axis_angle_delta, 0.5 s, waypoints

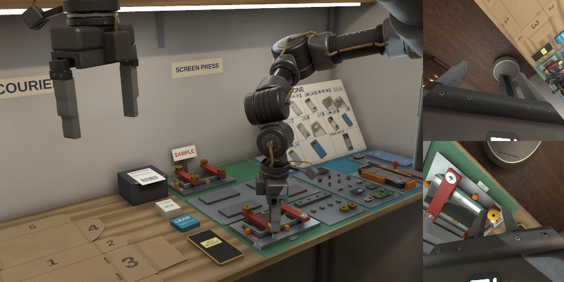R 416 -81 905, 0 0 -100, -43 91 0, 35. L 516 367 1258, 0 0 -100, 0 -100 0, 110. Base. Camera 133 802 1391, 43 -85 -29, -90 -44 -3

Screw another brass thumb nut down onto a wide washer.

right position: -0.8 -1.6 1.3; rotation: 0.01 0.00 1.00 4.5
left position: 0.0 0.0 0.0
base: 0.0 0.0 0.0
